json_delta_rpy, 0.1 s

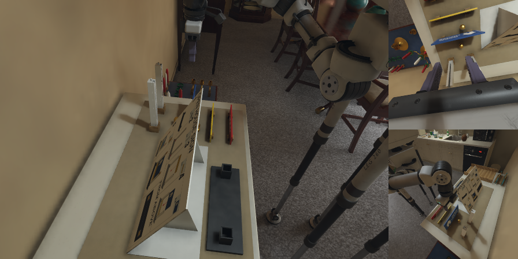R 713 -120 317, 0 0 -100, 0 100 0, 50. Base. Camera 654 683 698, 3 -74 -67, -99 -9 5

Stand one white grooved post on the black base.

{"arm": {"position": {"x": 19.4, "y": 11.0, "z": -0.5}}}
